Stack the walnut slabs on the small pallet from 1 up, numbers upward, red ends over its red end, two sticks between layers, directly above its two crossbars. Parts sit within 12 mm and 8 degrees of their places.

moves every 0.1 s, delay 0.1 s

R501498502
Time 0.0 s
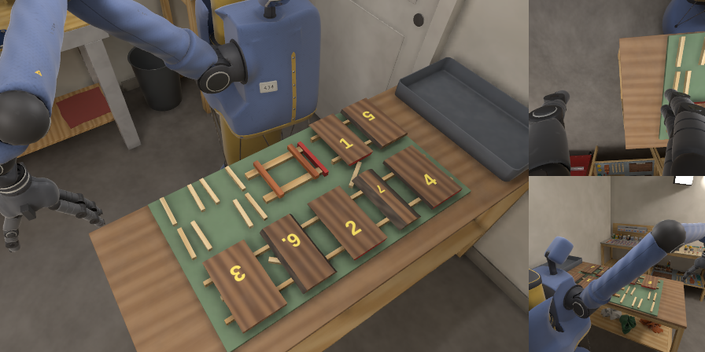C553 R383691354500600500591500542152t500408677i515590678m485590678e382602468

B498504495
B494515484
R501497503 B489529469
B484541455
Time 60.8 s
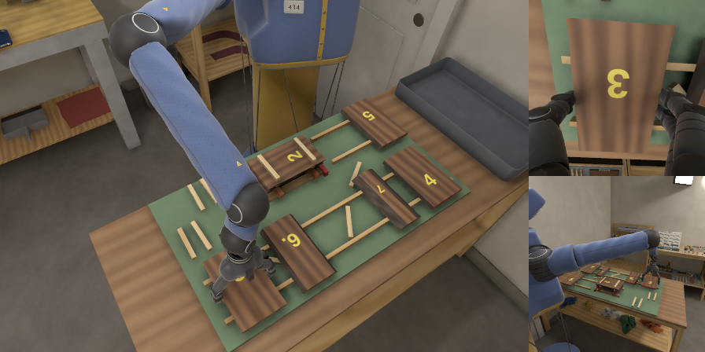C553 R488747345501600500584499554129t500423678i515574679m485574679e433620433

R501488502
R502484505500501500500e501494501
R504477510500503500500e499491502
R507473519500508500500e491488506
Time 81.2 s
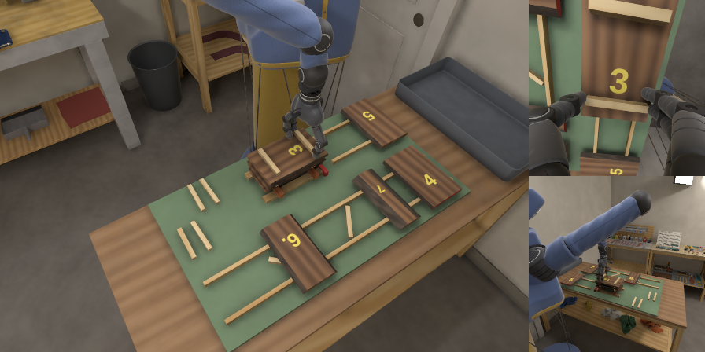C553 R533722451500600500440500580098t500437676i515550678m485564677e443574447

R501502501500499500500t500497500i500504500m500502500
R501498502t500496500i500505500m500503500
R501496502t500493500i500514500m500507500
R501493501t500488500i500525500m500514501
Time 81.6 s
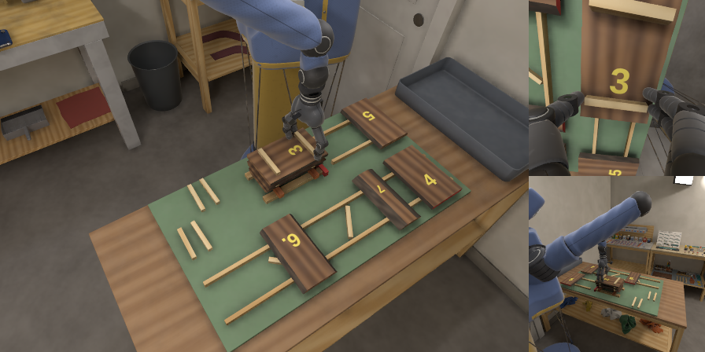C553 R533722451500600500439500580106t500432677i515554678m485567677e443575447

R501489501t500482500i500523500m500515501
R506485501500503500500i500520500m500513501
R516482499500507500500i500512500m500508500
R531485496500514500500t500495500m500503500e523493498
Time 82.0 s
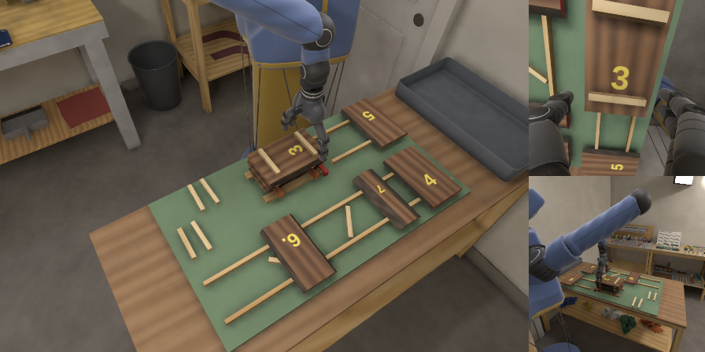C553 R535718451500600500442500581147t500414677i515583678m485585678e442573448

R547492494500522500500e541498491
R559499493500527500500t500499500e552506485
R564504492500529500500t500501500e555514483
R564507492500530500500e555518484
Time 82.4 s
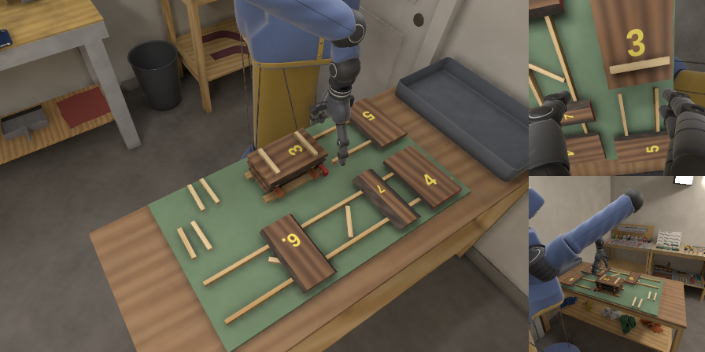C553 R556715448500600500472500596152t500411677i515586678m485587678e459572445

R563509493500530499500e554521486
R563510493499530499500e553523487
R563512492499530499500e553526489
R564513492499530499500e553528491
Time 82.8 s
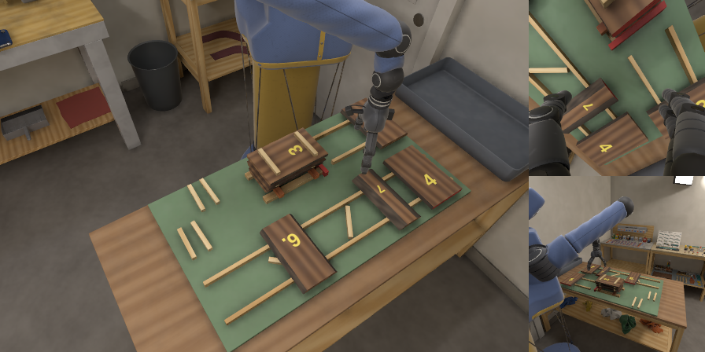C553 R586720444500600501522499597152t500412677i515586678m485587678e490582439

R563515492499529499500e552531493
R562517492499529499500e552532496
R562519492499529499500e552534498
R560520493499528499500e550535500
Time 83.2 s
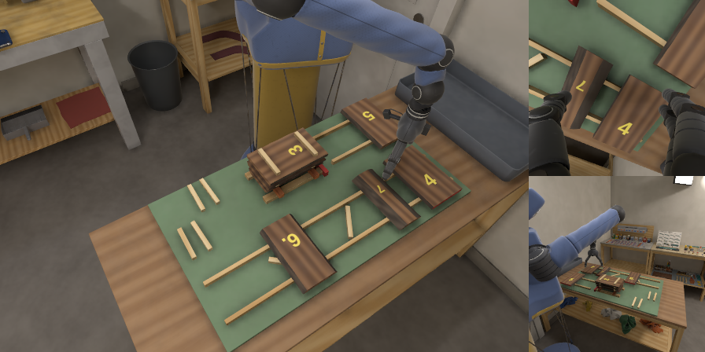C553 R610727442500600502557499582152t500412677i515586678m485587678e508591437

R556521493499526499500e547536502
R544520495499521499500e537531503
R529516497498513499500
R514511498498507499500
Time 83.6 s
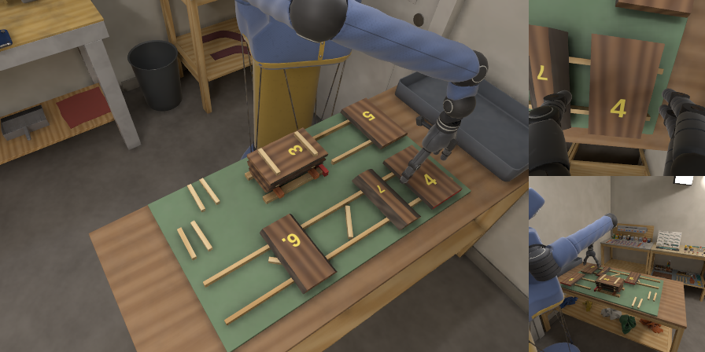C553 R631736439500600502582499557152t500412677i515586678m485587678e528605439

R504506499
R500502500
hold
hold
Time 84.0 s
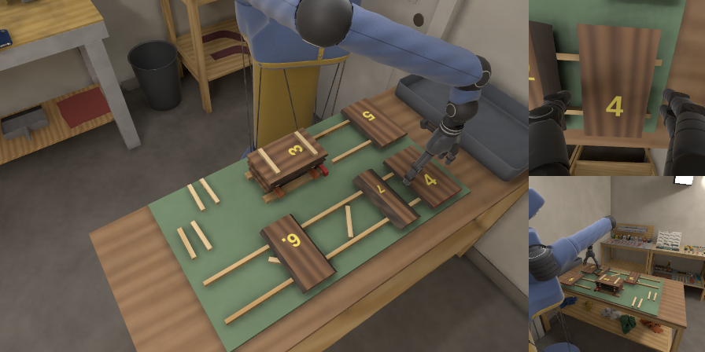C553 R633738439501600501584499554152t500412677i515586678m485587678e532609439

hold
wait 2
R499499500
hold
hold
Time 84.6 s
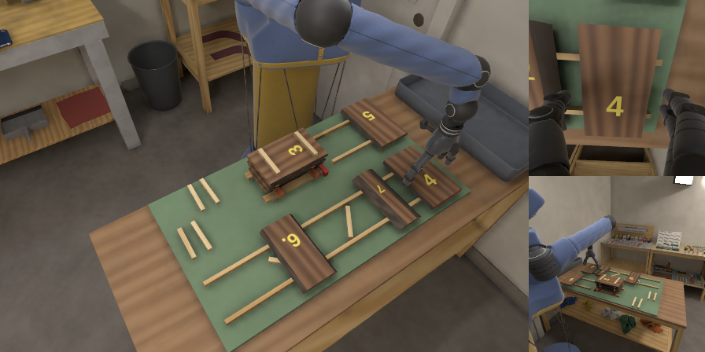C553 R633738438501600501584499554152t500412677i515586678m485587678e531609439

hold
R498507502
R497515503
R497519502
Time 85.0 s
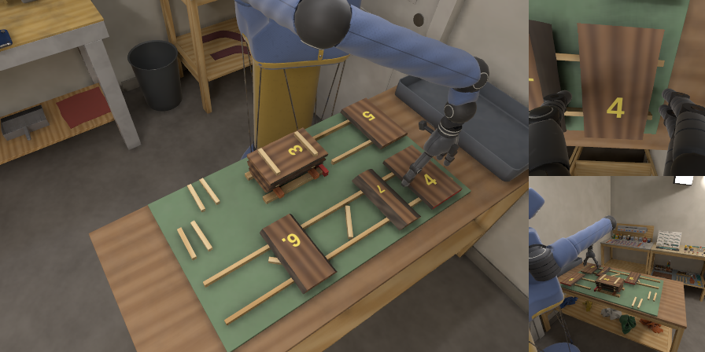C553 R633741439501600501584499554152t500412677i515586678m485587678e531609439

R499517501500500499500
R499513501
R499508502
hold
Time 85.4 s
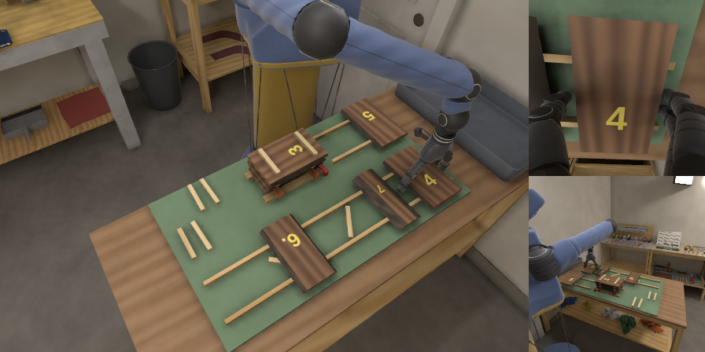C553 R632748439502600501584498554152t500412677i515586678m485587678e531615437

hold
hold
Rt500508500i500492500m500492500
Rt500512500i500489500m500489500
Rt500511500i500489500m500489500
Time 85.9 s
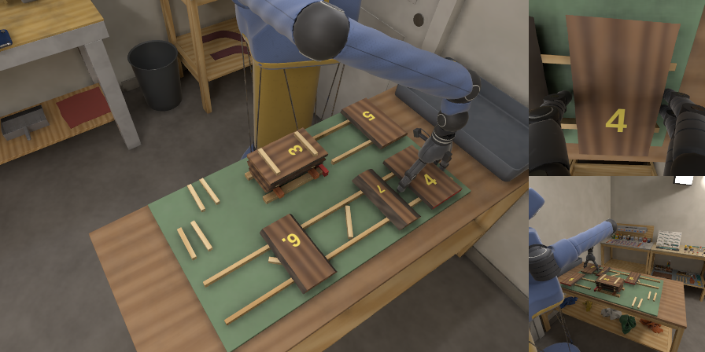C553 R632748439502600501584498554148t500414677i515584679m485584679e531616437

Rt500508500i500499500
Rt500501502i500498501m500498501
Rt500510504i500489502m500490502
Rt500521504i500480503m500481503
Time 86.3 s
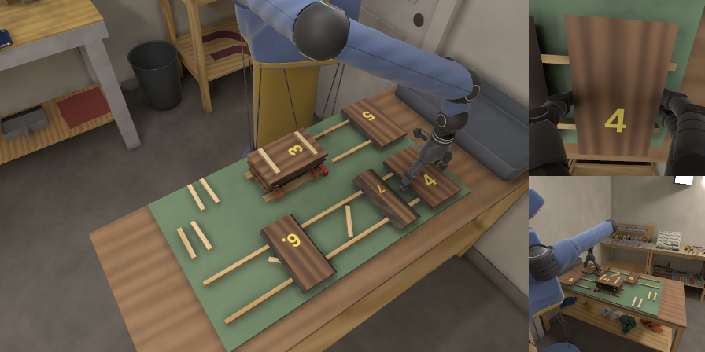C553 R632748439502600501584498554133t500422677i515578678m485577678e531615437

Rt500525503i500479503m500479503
R500498501t500528502i500477502m500478502
R500496501m500478502
R500493501
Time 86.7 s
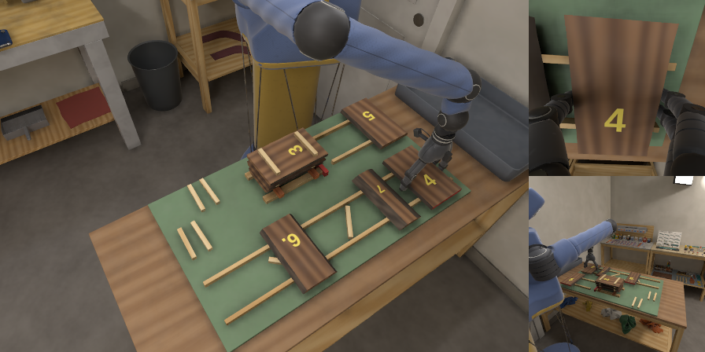C553 R632748439502600501584498554130t500423678i515575679m485575679e531615437

R500490501
R497485501500499500500e499490502
R493478501500497500500e493485501
R483473502500493500500e483480499
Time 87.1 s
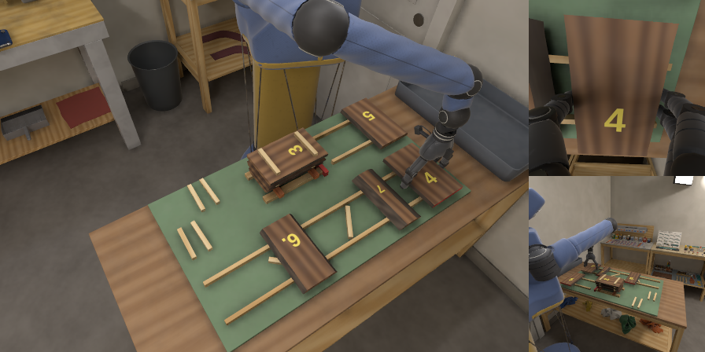C553 R631744439502600501583498555130t500423678i515575679m485575679e530613437

R470471502501488500500e471474497
R456472503501483500500
R445473503500479500500
R440475504500476501500e447470497
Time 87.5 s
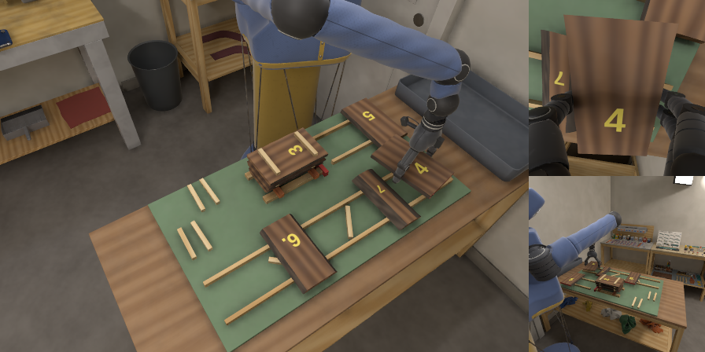C553 R617733440502600501571498571130t500423678i515575679m485575679e518602436

R439476504501475501500e447469501
R439477504501475501500e446471503
R438477504500475501500e444473506
R438478504500475501500e444475508
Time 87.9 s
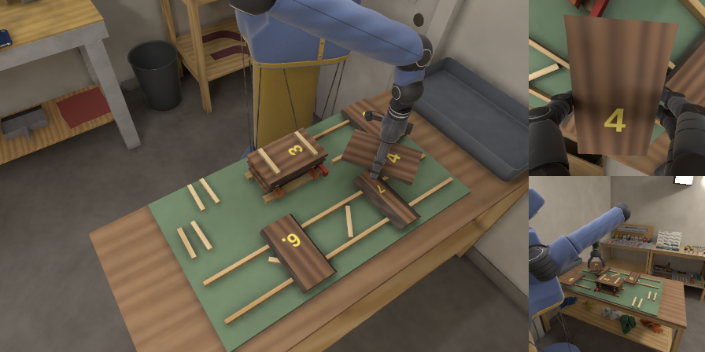C553 R587722441502600501536499593130t500423678i515575679m485575679e488585437

R438481504501475501500e444477510
R437484504501475501500e443480512
R436488504501474501500e444484514
R436491504501474501500e443488515
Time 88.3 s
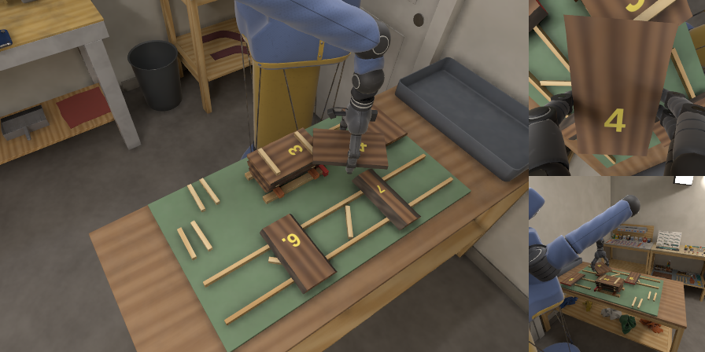C553 R563717442501600501504499600130t500423678i515575679m485575679e470578441

R436493504500474501500e443491516
R438497504500475501500e444494517
R439500504500476501500e446498518
R448504504500479501500e454504514
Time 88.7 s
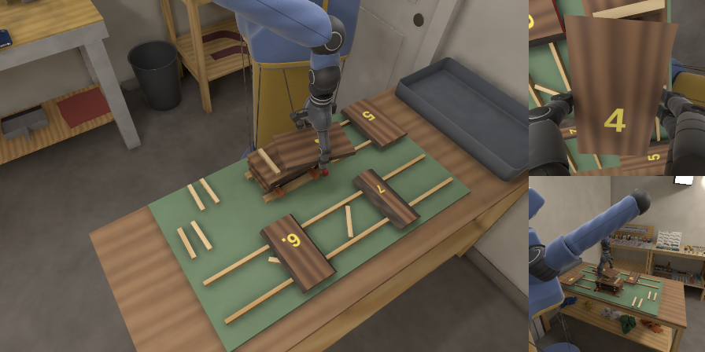C553 R536715442501600501465499594130t500423678i515575679m485575679e444573447

R460508504500484501500e459519505
R475511502500490501500e469527497
R488512501501495501500
R498507500
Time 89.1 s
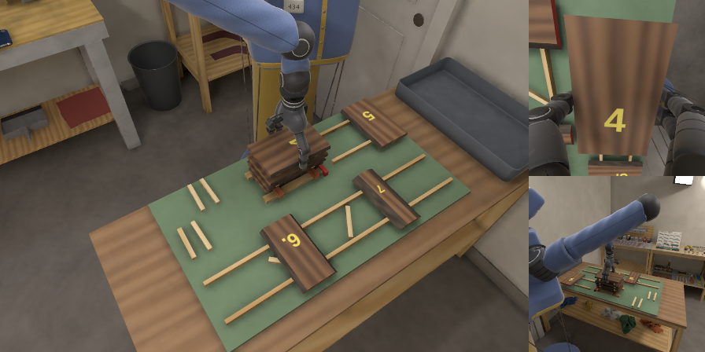C553 R520720443500600502446499584130t500423678i515575679m485575679e426581450

R501503502
R501500502
hold
hold
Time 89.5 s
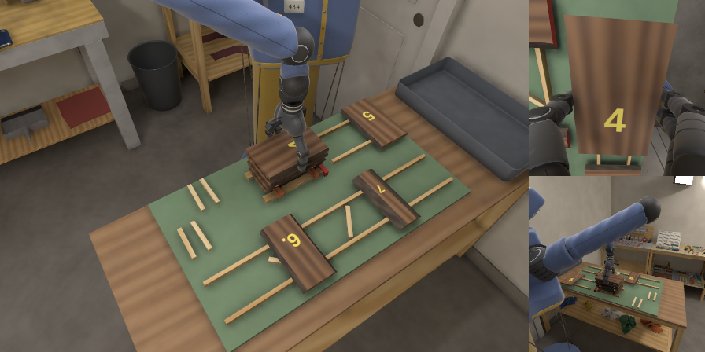C553 R520722443500600502446498584130t500423678i515575679m485575679e426582449

hold
hold
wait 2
R502497502
hold
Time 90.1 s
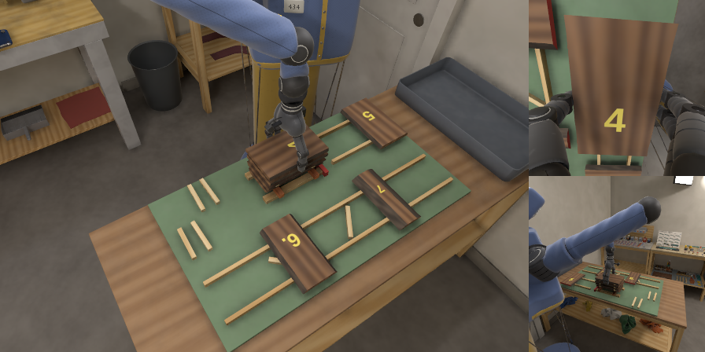C553 R520722443500600502446498584130t500423678i515575679m485575679e426582449

hold
hold
R502500501499500500500t500514502i500489502m500489502
R503501502498500501500t500501500i500500501m500500501
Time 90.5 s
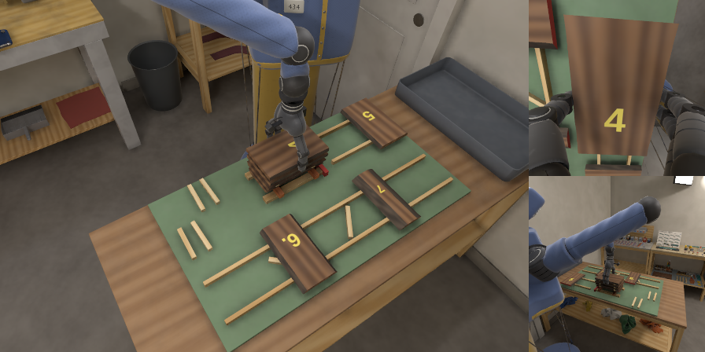C553 R520722443500600502446498584130t500422678i515575679m485575679e426582449

Rt500499500i500502500m500502500
R502497502t500498500i500502500m500502500
R501490501t500497500i500503500m500503500
R500481501t500495500i500507500m500507500
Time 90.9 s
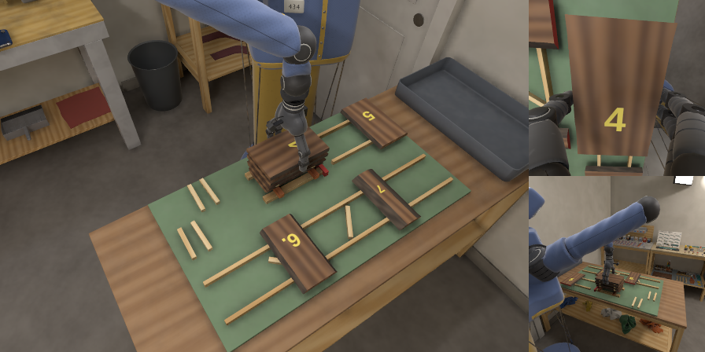C553 R521722443499600500446499584135t500420677i515578679m485578679e428581449

R500477501t500494500
R501479502i500504499m500504499
R502487502t500498499e496493506
R502494501
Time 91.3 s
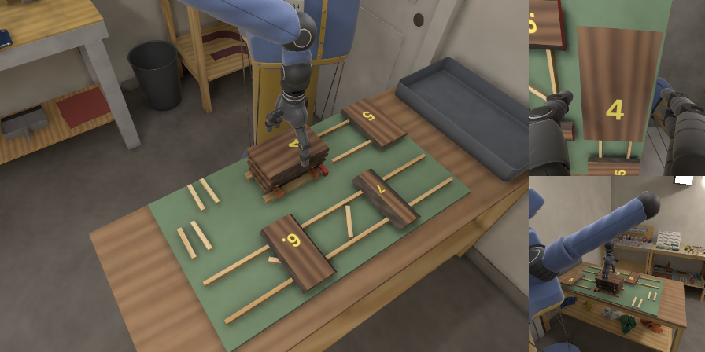C553 R521713443499600500446499584148t500413677i515584679m485584678e425577452

hold
hold
R497497498500502500500t500505500i500496500m500496500
R493494494500505500500t500513500i500488500m500488500
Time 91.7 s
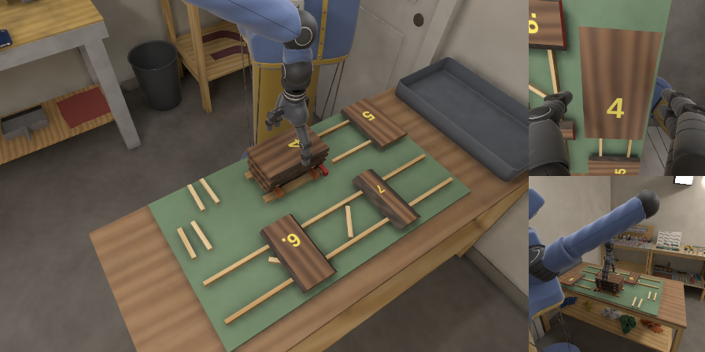C553 R521713443499600500446499584149t500413676i515584678m485584678e426576453

R483493484500512500500t500512500i500488500m500488500
R473494473500520500500t500509500i500489500m500488500e470507511
R462496464500527499500t500505500i500489500m500488500e464511514
R457498458499531500500t500504500i500488500m500488500e464514513
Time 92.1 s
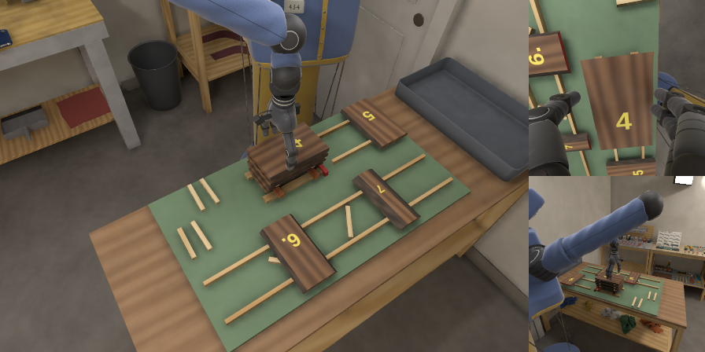C553 R511711434500600501466499594120t500427677i515570678m485569678e418577456

R455499456499532501500t500506500i500489500m500488500e468516511
R456500456499532501500t500508500i500488500m500488500e472516510
R457502457499532501500t500509500i500488500m500488500e476516508
R458506458499531501500t500509500i500488500m500488500e480518504
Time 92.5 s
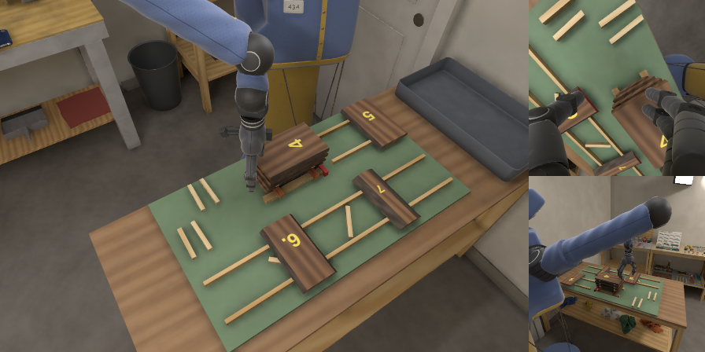C553 R492711415500600501513499599097t500435677i515555678m485554678e404583461

R459516459499530501500t500509500i500488500m500488500e484521500
R461526461499528501500t500509500i500488500m500488500e487525496
R462533462499527501500t500509500i500488500m500488500e491528493
R464536464499526501500t500511500i500488500m500488500e494528491
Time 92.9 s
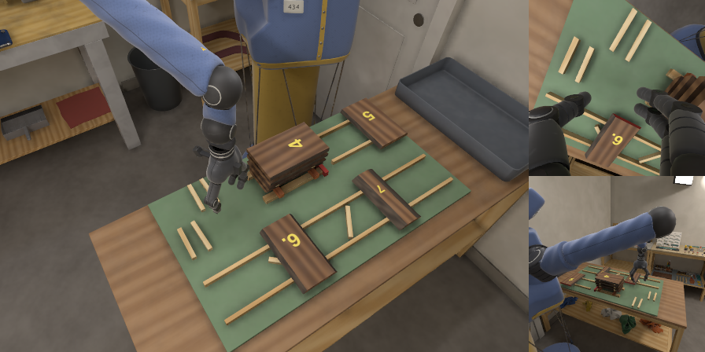C553 R475720397501600502554498584071t500446677i515541678m485540678e397591462

R468536467498524501500t500512500i500494500m500495500e496529490
R472533472498521501500t500512500i500495500m500495500
R481526481499515501500t500512500i500496500m500497500e494529493
R489518489499509501500t500504500i500499500m500499500e493529495
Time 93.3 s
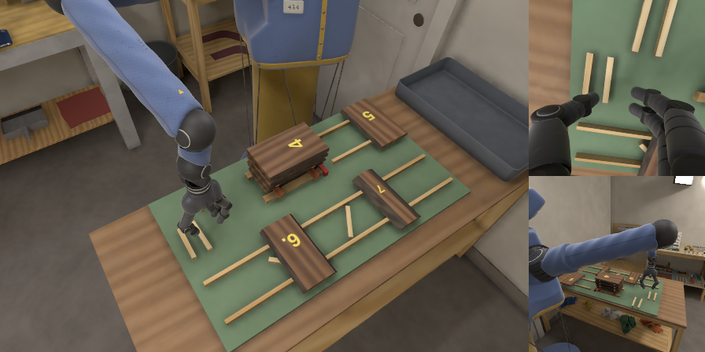C553 R461735383501600501579499562048t500461677i515531678m485531678e395602458

R497510496t500506499i500493499m500493499e494523497
R500504500499501500500t500504500i500499500m500499500e496516498
R502500501t500507498i500495499m500496499e497509499
Rt500515496i500490497m500490497
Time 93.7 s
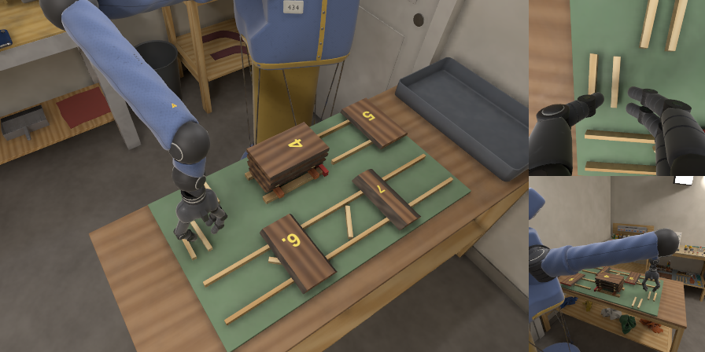C553 R459739381501600501582499557037t500468677i515527678m485527678e392611457

Rt500501500i500501500m500502500
hold
R501499501t500499502i500500502m500500502
R499506502m500497501
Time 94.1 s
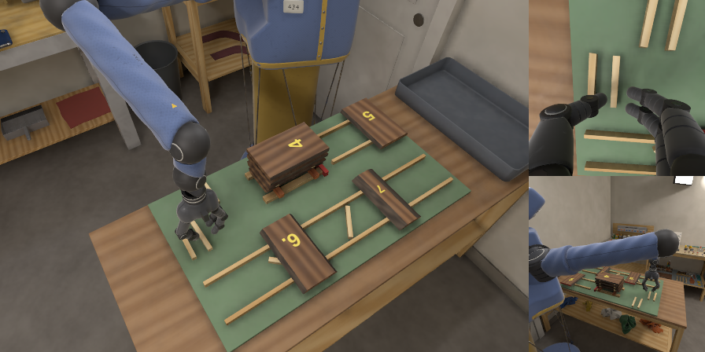C553 R459739381501600500582499557033t500471676i515526678m485527677e392612457

R498514502499500501500m500496500
R499519502t500504500i500495500m500495500
R500519501t500504500i500494500m500495500
R501514501t500504500i500494500m500495500
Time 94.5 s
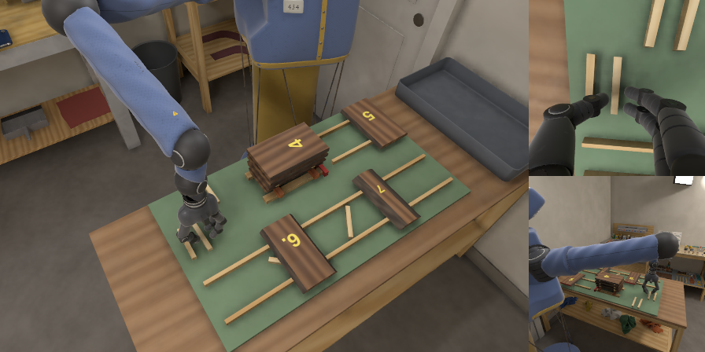C553 R458746381500600500582500557022t500476676i515521678m485521678e392615456

R501507501t500504500i500494500m500495500e499512498
R501502502t500504500i500494500m500495500
Rt500504500i500494500m500495500
R500500501t500499500i500498500m500495500
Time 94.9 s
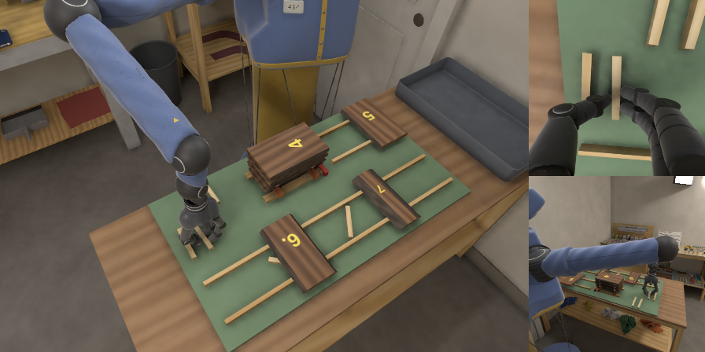C553 R458749381500600500582500557012t500481676i515514678m485516678e392618456

Rt500505498i500496498m500496498
R500498500t500515494i500489495m500490495e498506500
R500495501t500524489i500483492m500484493e498507500
R501491502t500525488i500481491m500482492e497506501
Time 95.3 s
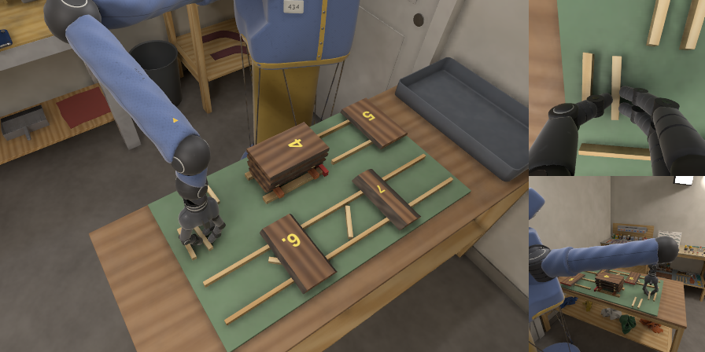C553 R458749381500600500582500557009t500482676i515513678m485514678e391619456

R502487503i500480491e499500501
R507481507
R513474513
R522468522e501481504
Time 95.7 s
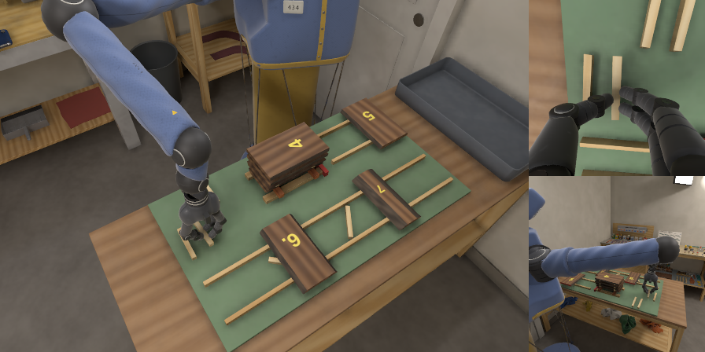C553 R461742383500600499582501557008t500483676i515513678m485514677e390617458

R530464530e505476503
R536462535e505478503
R538463538501501500500e505483502
R540463539e507483500
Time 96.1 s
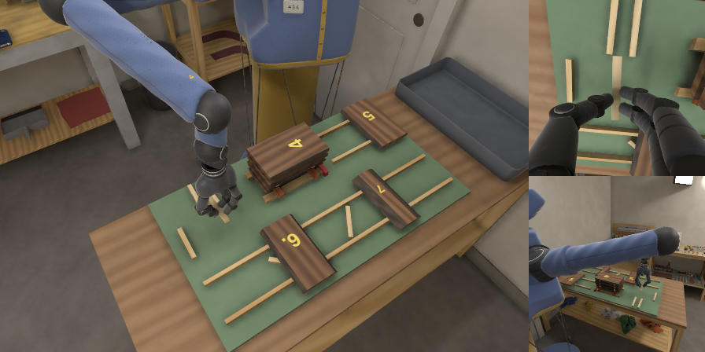C553 R472729395500600499582501557008t500483676i515513678m485514677e391609459

R540464540e511482498
R542467540e512482497
R542472541e516480496
R543478542501501500500e521478494
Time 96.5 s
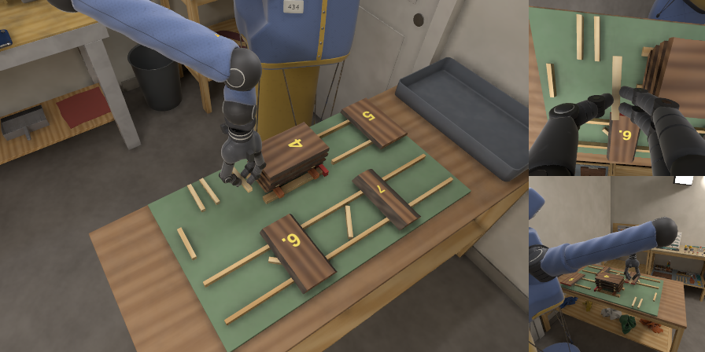C553 R489714412500600499582501557008t500483676i515513678m485514677e395600459

R542487542e522483491
R537496536e520492489
R528504527e514499490
R516509516e508506492
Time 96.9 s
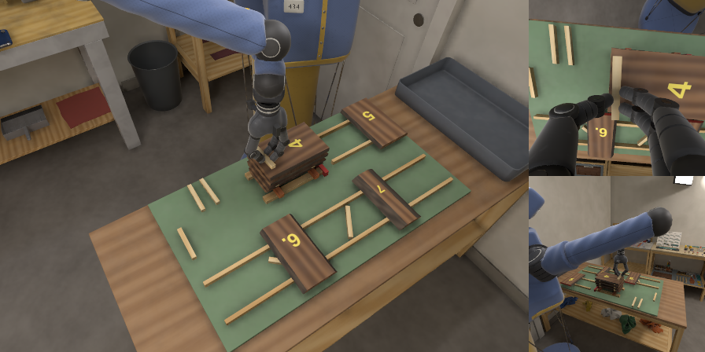C553 R506711429499600499583501556008t500483676i515513678m485514677e406592455

R507509508
R503506503
R501503501
hold
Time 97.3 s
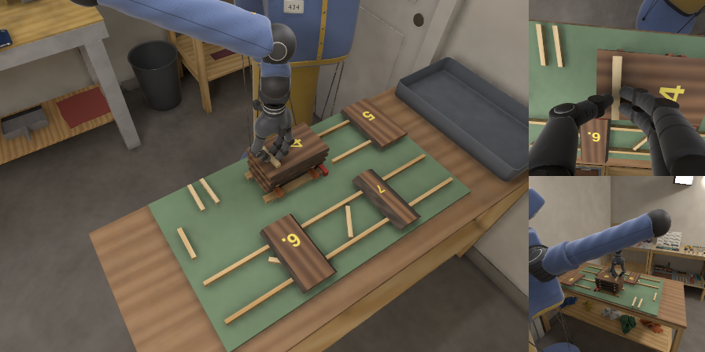C553 R507714431500600500583500556008t500483676i515513678m485514677e407594453

hold
hold
R502501501500503500500t500512495i500490496m500490496
R503503500500505500500t500499500i500499500m500499500
R503502500500504500500t500499500i500501500m500501500
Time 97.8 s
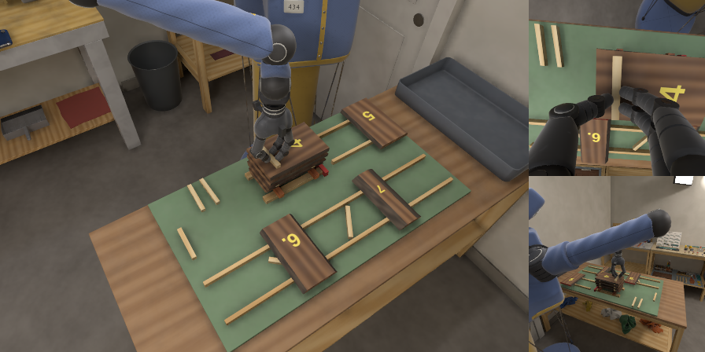C553 R508715431500600500584500555008t500483676i515513678m485514678e408594453

R502500501t500498500i500503500m500503500
R501498502t500498500i500504500m500504500
R501494502t500492500i500512500m500510500
R501490501t500486500i500518500m500516500
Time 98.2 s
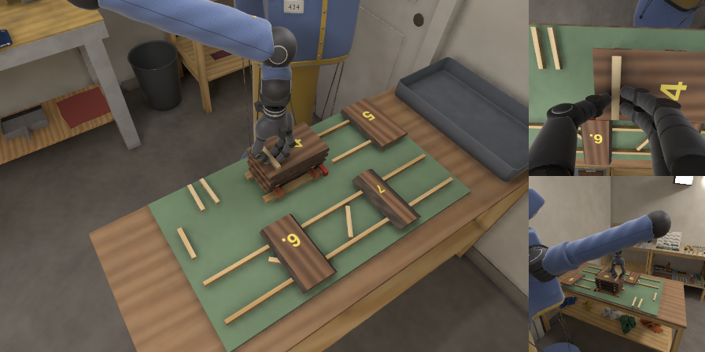C553 R508715431500600500586500551016t500479676i515516678m485517678e408595453

R503487500t500490500i500514500m500513500
R510483496500502500500i500507500
R520482490500506500500e519480498
R534488481500510500500e536474492
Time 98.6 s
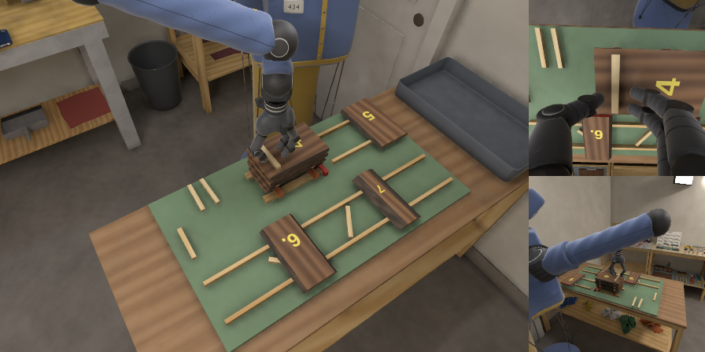C553 R510710430500600500586500551041t500467676i515531678m485531678e409593453

R546497475499512500500e546486482
R551509471499514500500e549504474
R551519471500514500500e549514472
R549527472500514500500
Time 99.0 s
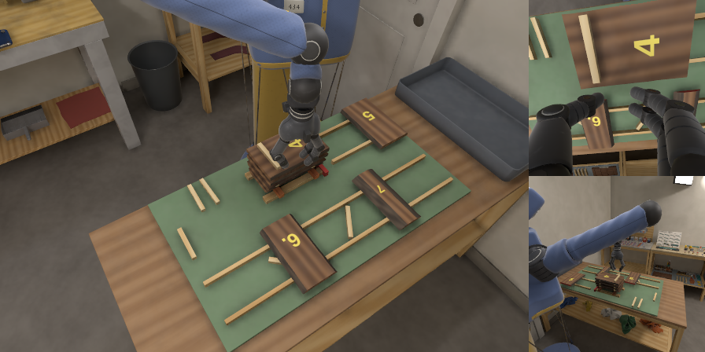C553 R530711418500600500594500533042t500467676i515531678m485532678e434587443

R549530472499514499500
R549531473498514499500
R548532473498513499500e549528479
R548532474499513499500
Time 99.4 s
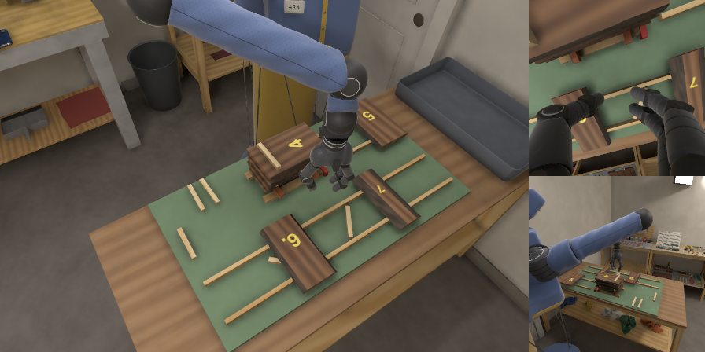C553 R550724406500600501599500513042t500467676i515531678m485532678e456598433

R544530476499512500500
R531526483498509500500
R519519490498505499500
R508511496
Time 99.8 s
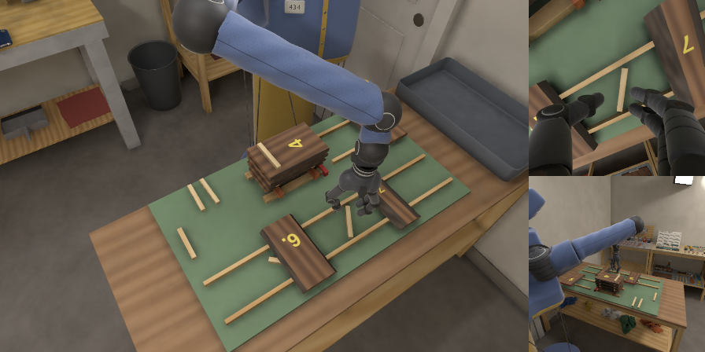C553 R566735397499600501600501498042t500467676i515531678m485532678e470606429

R502505499499501499500
hold
hold
hold
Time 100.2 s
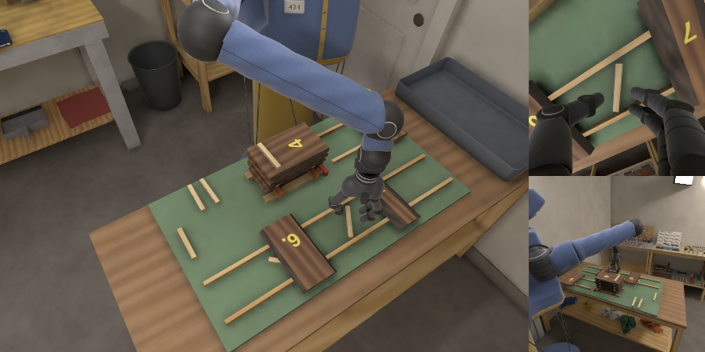C553 R567738396500600500600500496042t500467676i515531678m485532678e471610428

hold
hold
R501499502
hold
R500499502
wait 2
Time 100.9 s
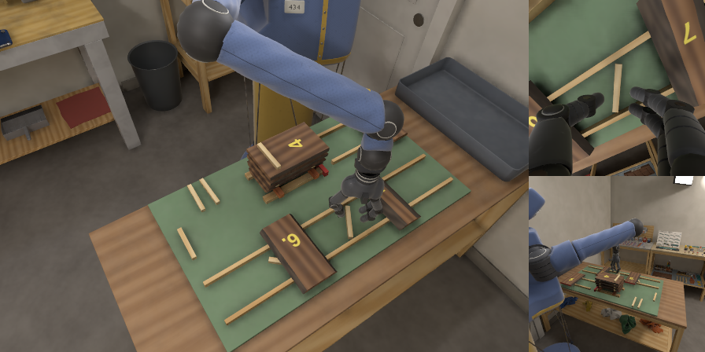C553 R567739396501600500600499496042t500467676i515531678m485532678e471610428

hold
R501508502t500504500i500495500m500496500e506506498
R501517502500500501500e506510497
R500522502t500504500i500495500m500496500e506515496
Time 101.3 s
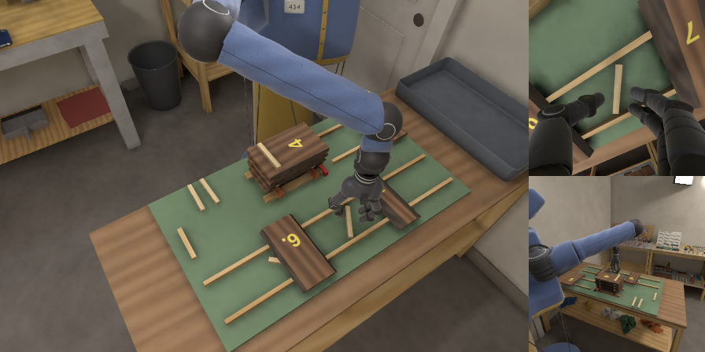C553 R567741397500600500600500496038t500469676i515529678m485530678e471610428

R500520501t500504500i500495500m500496500
R500514501t500504500i500495500m500496500
R500508502t500504500i500495500m500496500
R501503502t500504500i500495500m500496500
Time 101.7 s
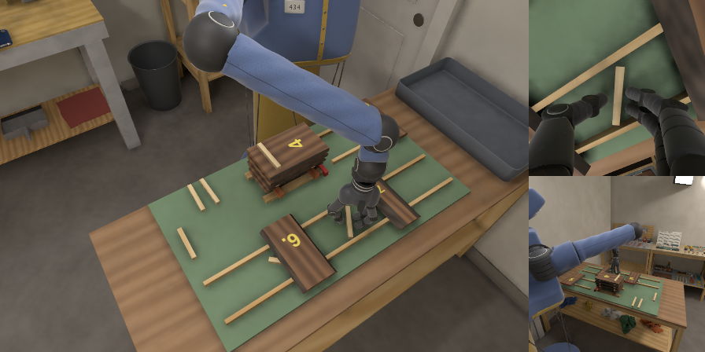C553 R567749397500600500600500496026t500475676i515522678m485525678e473616426

Rt500504500i500495500m500496500
Rt500504500i500496500m500496500
Rt500504500i500496500m500496500
Rt500504500i500496500m500496500
